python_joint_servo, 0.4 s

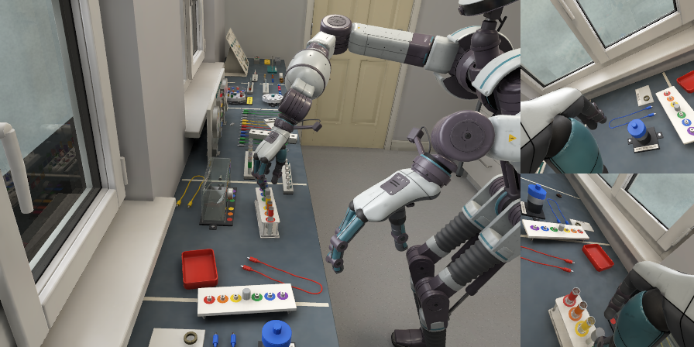R joints 121 18 -112 98 66 -40 47, 711 165 145, 0 -1 -100, 67 74 -1, 16, tips 21 33 153, 23 84 155, 9 54 93. L joints 86 112 -64 118 75 -55 42, 489 674 308, 0 0 -100, -90 -44 0, 119, tips 22 14 152, 30 -130 154, 6 -130 154. Torso joints 473. Base. Camera 643 1279 777, 8 -88 -48, -99 -11 4
right.servo_j([2.109, 0.319, -1.957, 1.709, 1.157, -0.703, 0.814])
right.gripper.move(0.016)
right.move_thumb(0.021, 0.033, 0.153)
right.move_index(0.023, 0.084, 0.155)
right.move_middle(0.009, 0.054, 0.093)
left.servo_j([1.495, 1.963, -1.116, 2.063, 1.309, -0.965, 0.737])
left.gripper.move(0.119)
left.move_thumb(0.022, 0.014, 0.152)
left.move_index(0.030, -0.130, 0.154)
left.move_middle(0.006, -0.130, 0.154)
torso.move(0.473)
base.move(0.000, 0.000, 0.000)

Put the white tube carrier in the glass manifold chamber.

right.servo_j([2.101, 0.314, -1.960, 1.706, 1.134, -0.706, 0.823])
right.gripper.move(0.013)
right.move_thumb(0.022, 0.036, 0.153)
right.move_index(0.023, 0.081, 0.154)
right.move_middle(0.008, 0.054, 0.093)
